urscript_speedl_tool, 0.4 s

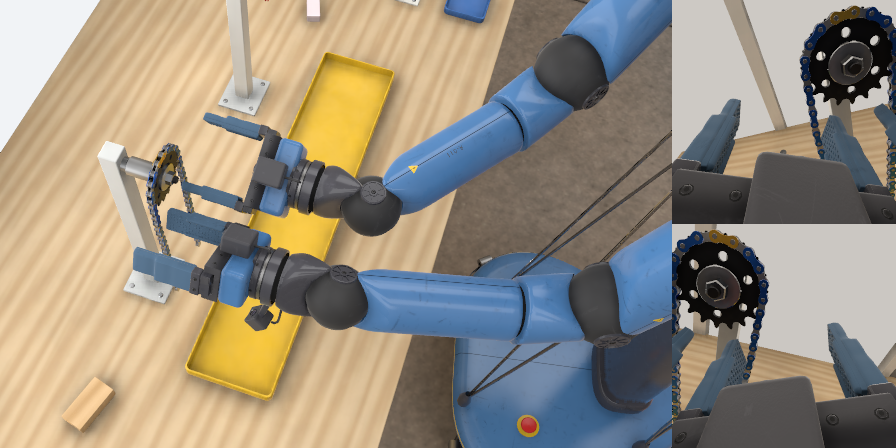R -127 861 570, -95 0 32, 28 -45 85, 80. L -168 861 446, -95 0 31, 28 45 85, 80. Camera 1157, 4 88 48, 100 -5 0

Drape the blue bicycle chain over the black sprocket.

speedl(in_tool([-0.007, 0.015, -0.186, 0.00, 0.00, 0.00]), a=5) # right
rq_move(38) # right
speedl(in_tool([-0.010, -0.017, -0.187, 0.00, 0.00, 0.00]), a=5) # left
rq_move(39) # left
